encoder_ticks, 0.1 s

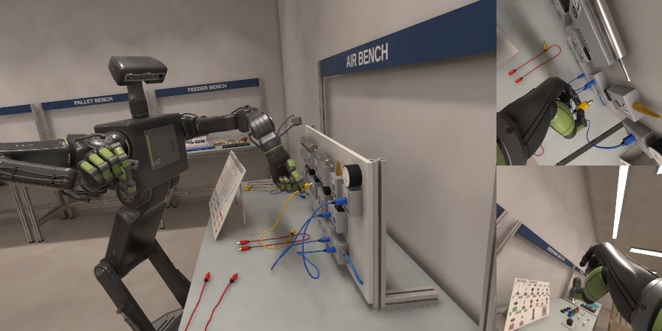R joints 59 112 -76 142 144 65 -50, 413 -457 418, 91 -28 -31, 24 -24 94, 14, tips 18 26 106, 17 68 108, 6 43 74, -10 40 66, -22 39 60. L joints 94 2 -91 64 -107 77 7, 634 -69 257, 63 -54 -56, 13 -64 76, 2, tips 18 -33 107, 19 -55 108, 6 -45 63, -10 -43 56, -22 -42 51. Torso joints 458. Base. Camera 842 -841 554, -42 87 -25, 91 41 -11
2724,3318,1179,3661,3681,2792,1479,14,18,26,106,17,68,108,6,43,74,-10,40,66,-22,39,60,3117,2075,1010,2782,828,2923,2130,2,18,-33,107,19,-55,108,6,-45,63,-10,-43,56,-22,-42,51,458,0,0,2048

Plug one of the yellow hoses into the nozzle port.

2724,3318,1179,3663,3681,2792,1478,15,18,26,107,17,68,108,6,43,74,-10,40,66,-22,39,60,3096,1982,1016,2610,810,2879,2169,0,18,-38,104,20,-45,103,7,-44,63,-10,-43,56,-21,-41,51,458,0,0,2048
